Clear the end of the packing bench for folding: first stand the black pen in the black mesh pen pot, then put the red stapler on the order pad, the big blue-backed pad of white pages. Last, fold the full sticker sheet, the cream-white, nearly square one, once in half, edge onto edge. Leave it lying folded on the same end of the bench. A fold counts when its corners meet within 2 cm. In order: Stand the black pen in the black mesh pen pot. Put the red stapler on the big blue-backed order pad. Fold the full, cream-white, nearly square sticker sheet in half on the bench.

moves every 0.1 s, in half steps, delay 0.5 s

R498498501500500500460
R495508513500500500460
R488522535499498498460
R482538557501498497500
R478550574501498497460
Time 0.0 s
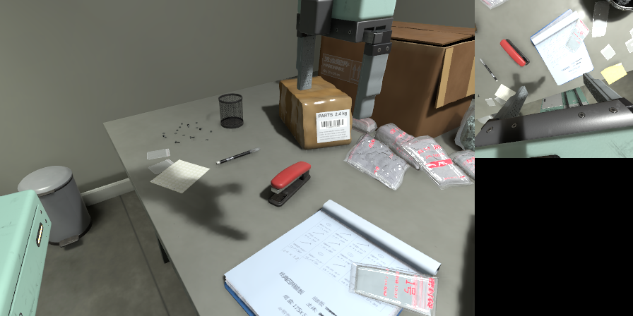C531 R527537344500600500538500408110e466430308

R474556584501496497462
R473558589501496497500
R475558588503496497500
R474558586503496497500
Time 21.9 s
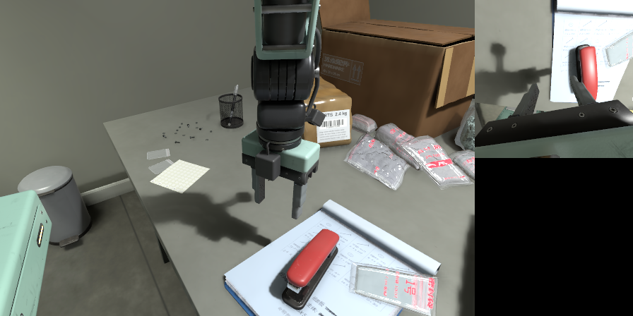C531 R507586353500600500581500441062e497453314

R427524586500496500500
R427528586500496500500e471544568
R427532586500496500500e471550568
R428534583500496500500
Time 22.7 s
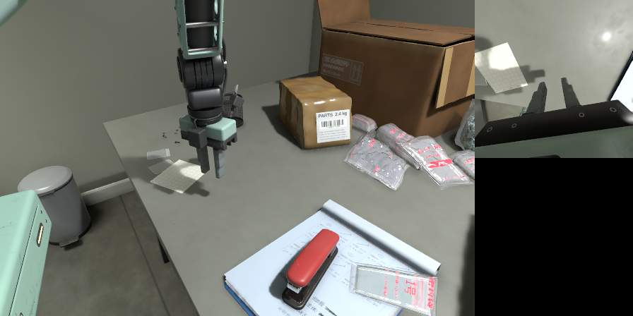C531 R478593388500600500584500446030e484463341

R483514518
hold
hold
hold
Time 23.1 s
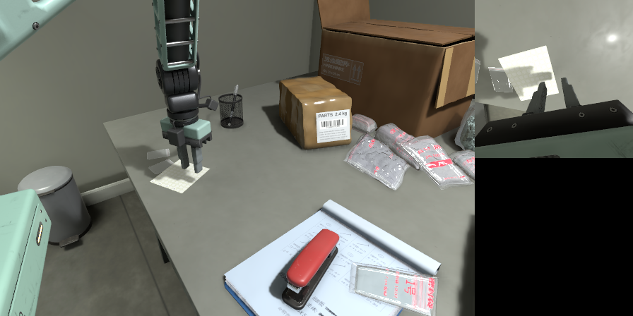C531 R463602406500600500586500449030e475477357

hold
hold
R501498497
hold
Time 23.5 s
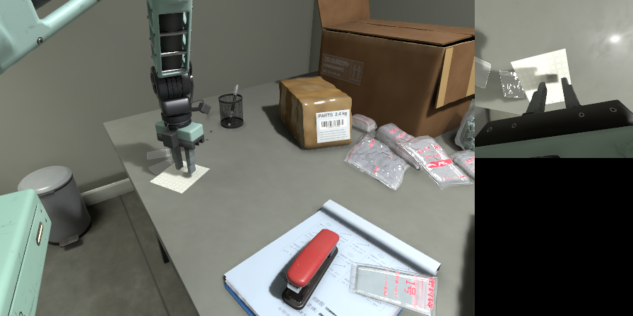C531 R460605410500600500586500449030e474479359

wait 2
R497514499500498500500
R497526499
R497528499
R500518500
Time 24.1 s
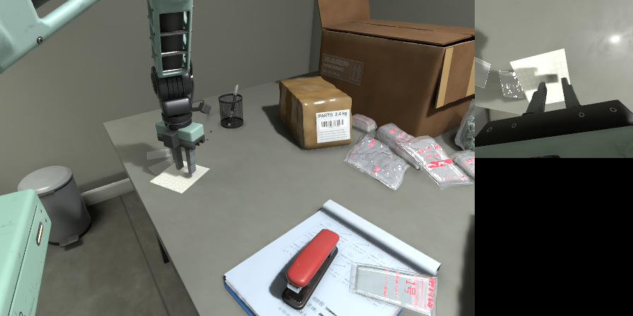C531 R460605409500600500586500449030e474479359

R505508496
R512502493
R524502484
R534502478
R536502477
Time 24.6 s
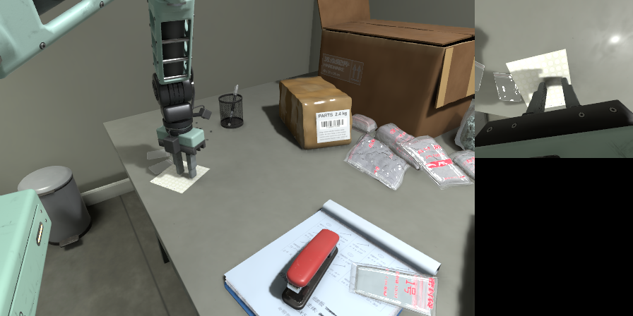C531 R460610409500600500587500450030e474483361

R533500480
R520492485
R506482493500500500540
R482472509500500500540
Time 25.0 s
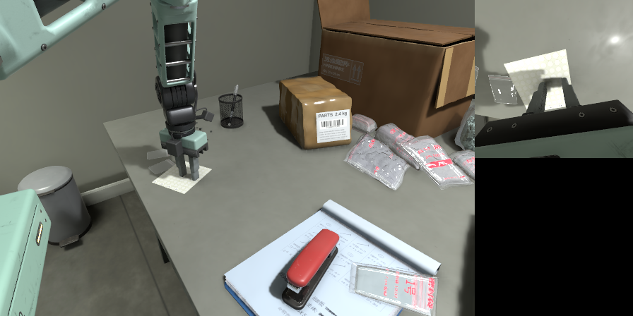C531 R463610407500600500587500450030e476482359

R470472517500500500540e487488501
R473482513500500500540e490494502
R489492505500500500540e496498502
R496498502500500500540e498498501
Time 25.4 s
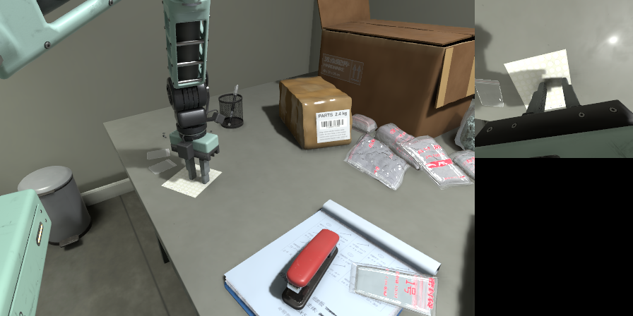C531 R469609404500600500587500450030e479480356

R500500500500500500540
hold
R499498498
hold
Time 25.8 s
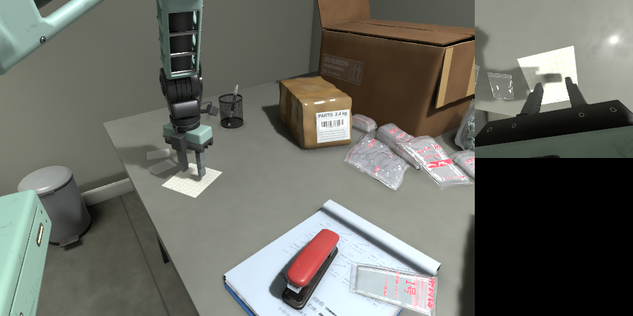C531 R464605406500600500587500450070e477478357

hold
hold
hold
hold
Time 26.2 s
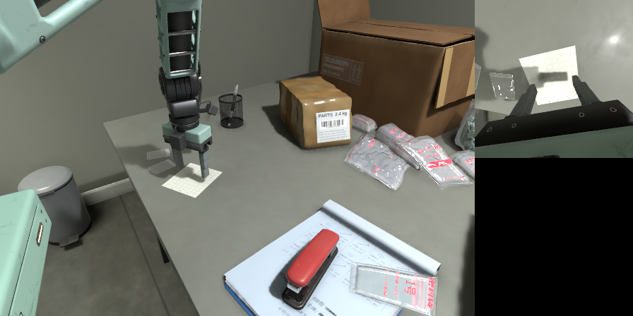C531 R465605407500600500587500450071e477478357

R498512496503500503500
R497526493506500509500
R499526492
R497518497
R496508502
R493504503
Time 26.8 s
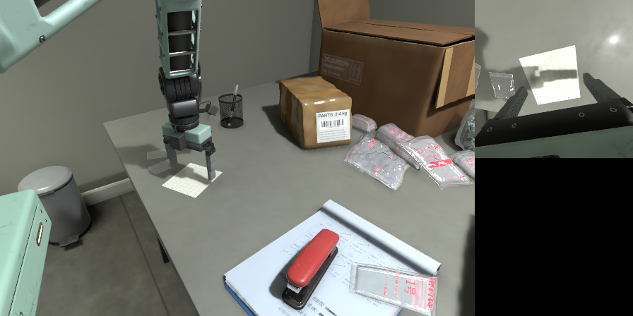C531 R464606407499600501587501450110e477479357

R489504505
R485504506
R483506507499500498500
R485508506498500494500
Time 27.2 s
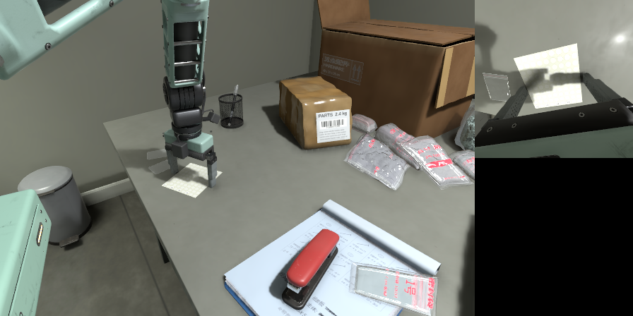C531 R464610406497600502586504450110e479481357

hold
R491506504501500502497
R490506502
R492504501500500500490
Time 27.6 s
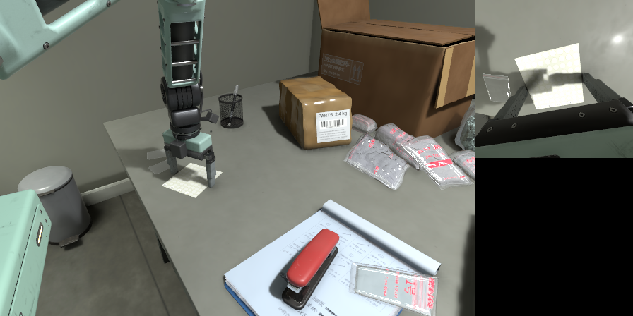C531 R463610406499600501586501450110e476481359

R492504501500500500490
R494504502500500500496
hold
hold
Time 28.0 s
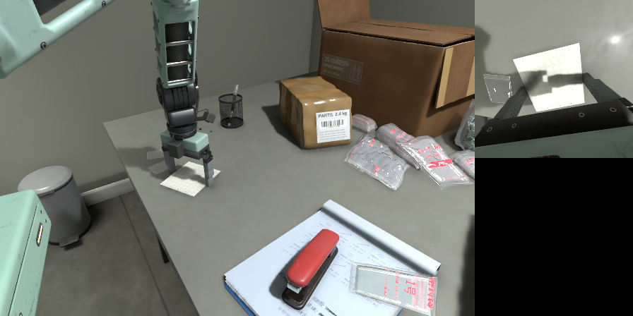C531 R462610407500600500586500450109e475482359

hold
hold
R497504499500500500490
R496504500500500500490
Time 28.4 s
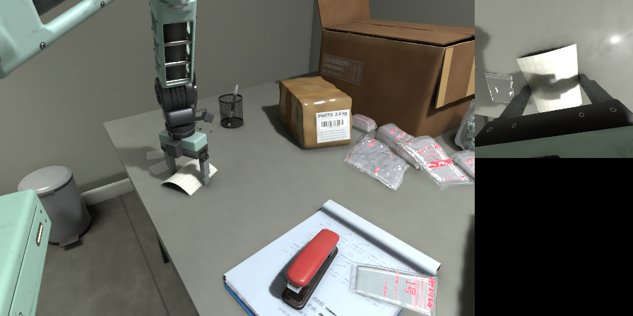C531 R461610407500600500587500450095e474482360

R496504500500500500490
R494504500500500500490
R494504500500500500490
R496504500
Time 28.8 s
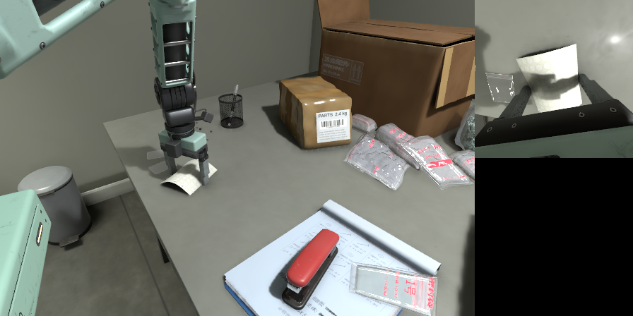C531 R461610408500600500587500450086e474482360

R497504499500500500490
R499504498500502500490
R499504498500500500490
R497504499500500500490
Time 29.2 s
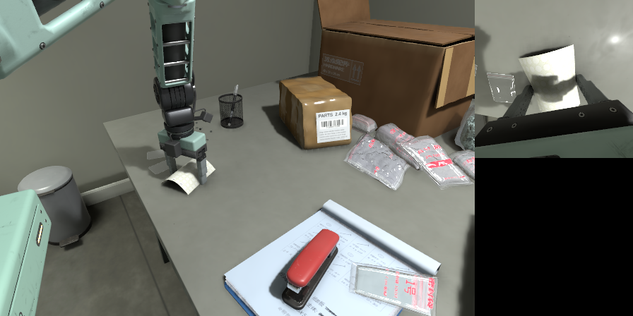C531 R461610408500600500587500450085e474482360

R497504499500500500490
R499504498500500500490
R499504498500500500490
R499504498500500500490
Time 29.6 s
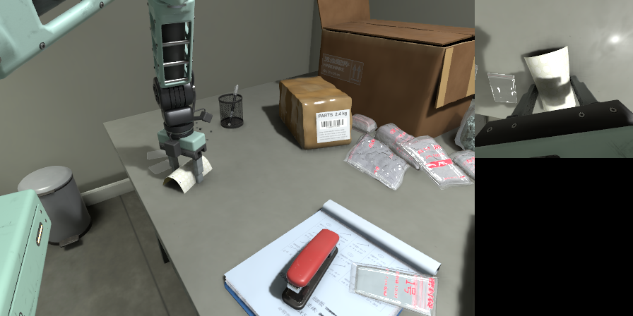C531 R461610408500600500586500450065e473482360

R499504498500500500490
R499504498500500500490
R499504498500500500490
R499504498500500500490
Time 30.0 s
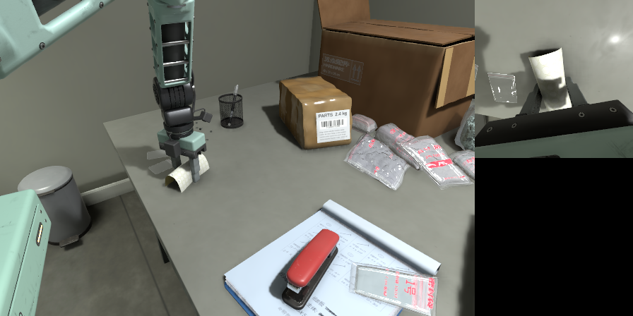C531 R460610408500600500587500450045e473482360

R499504498500500500490
R497504499500500500493
R497504499500500500493
R500504500500500500495
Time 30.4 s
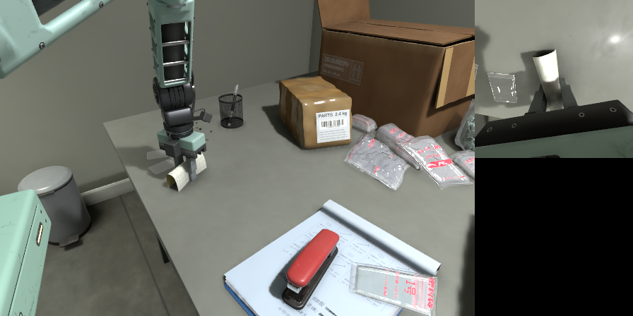C531 R460610408500600500587500450025e473482360

hold
R500502500501500502500
R499496503506500509500
R497490508512500519500
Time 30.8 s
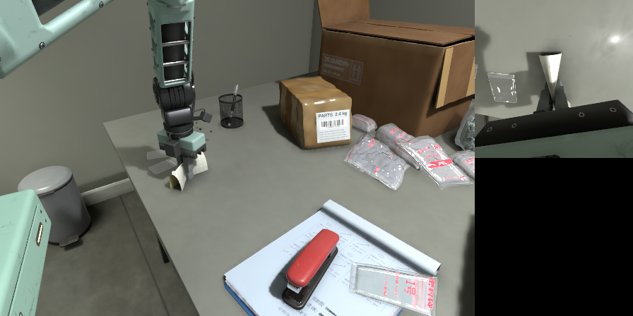C531 R460610408500600500586500450006e473482360

R496482512516500528500
R496476517519500531500
R495476519520500533500e595536442
R493480520521500535500
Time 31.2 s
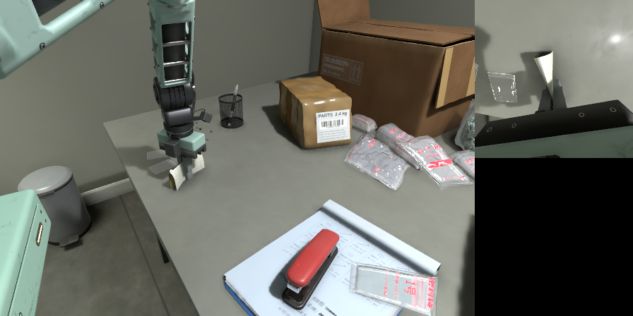C531 R460610408497600501586503450002e475482359

R494482522521500535500
R491482525521500535500
R492486527521500535500
R492488527521500535500
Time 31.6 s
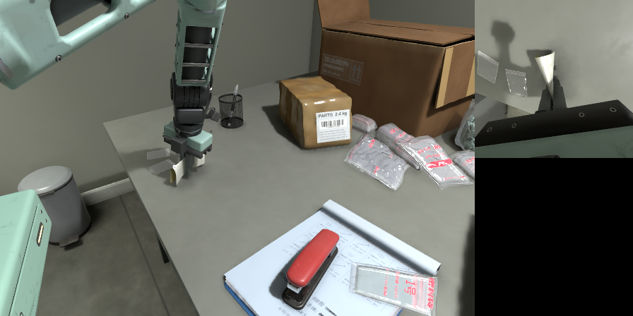C531 R459606411477596514583527452002e492486350

R493488525519500531500
R493490520515500526540
R495494513509500516540
R495498504505500507540
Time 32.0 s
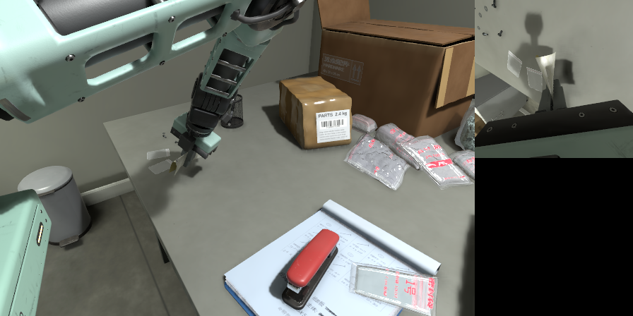C531 R458603416456586525575550457002e505496341

R496498502503500501540
R497498499500500500540
R497498499500500500540
R499500498500500500528
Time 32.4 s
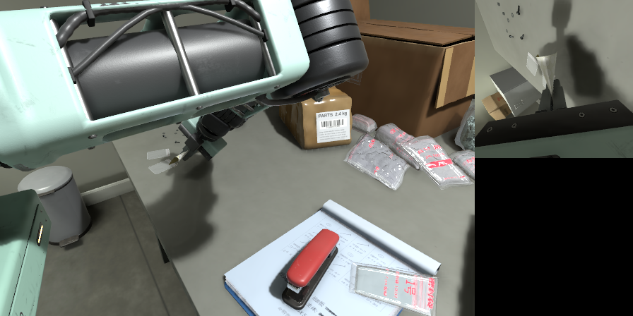C531 R457601421440572535562569464002e514515331

hold
hold
R498498501
R501498497
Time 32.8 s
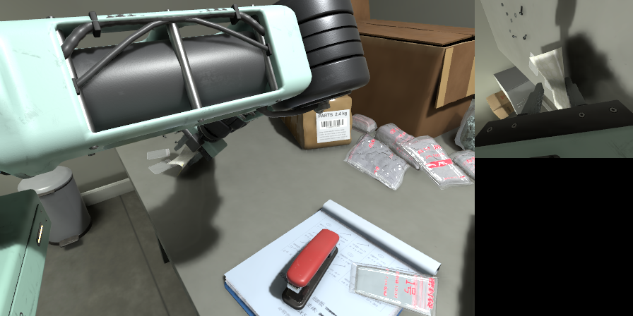C531 R457601421439571536561571465042e515518329

R524494484
R550490469499500498500
R557486466494496490500
R547482472487490479500
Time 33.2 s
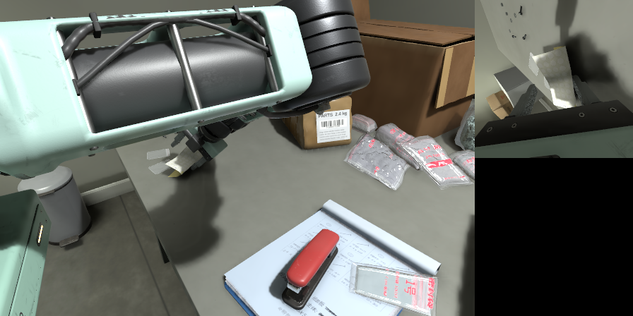C531 R457601421439571536561571465070e515518329

R529480482484486472500
R519482488485486467500e470426538
R508484493486484467500e462430544
R503486497487482469500
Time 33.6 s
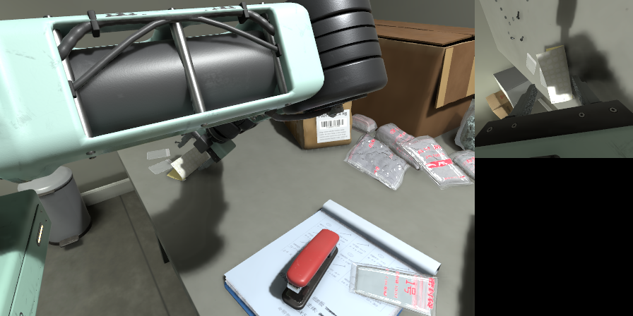C531 R465600416440573534563569464070e518515324

R496486500487480469500
R493488503490480470500
R488490507491478471500
R484492509492476471500
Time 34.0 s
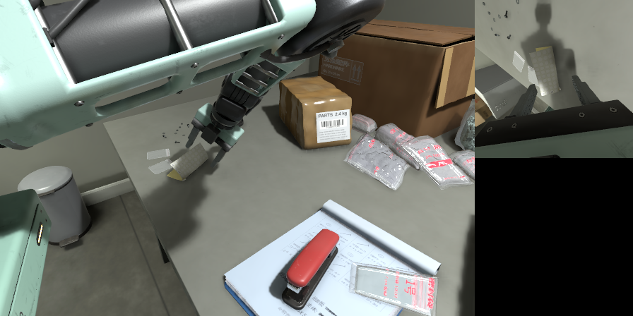C531 R470596413455587520580549466070e513499331

R480492510494476470500
R478492509495474472500
R479492511498474473500
R480494510498470475460
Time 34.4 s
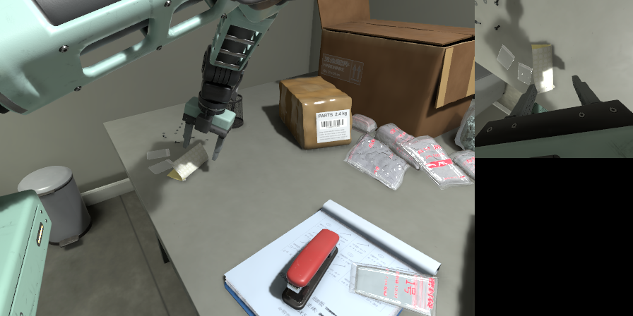C531 R469594414473596507593528476070e502489341

R485496506501444482500e479500517
R494498500501414493500
R499500498499396498500
R500500500500394500500
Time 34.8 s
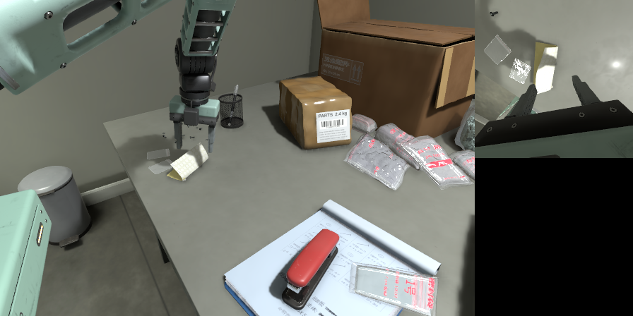C531 R465593416492600501599508493070e490483350

R498498501500406500500e519522494
R499498498500424500500
R497498499500454500500
hold
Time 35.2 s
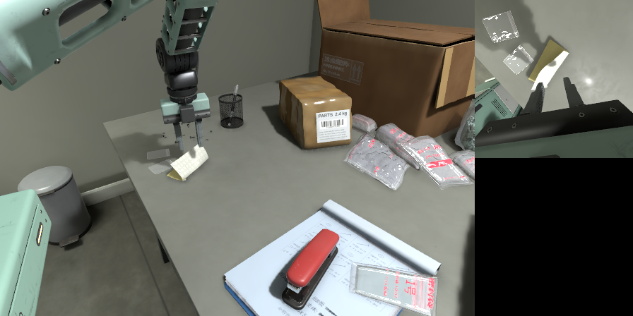C531 R464593417500600500588500547030e489485352

hold
R497498499500500500500
hold
hold
